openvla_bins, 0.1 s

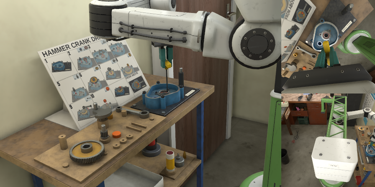R 95 -111 1164, 7 92 39, 97 -15 18, 15. Base. Camera 1376, -7 -92 -38

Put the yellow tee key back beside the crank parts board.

123 123 122 127 116 123 0 128 128 128
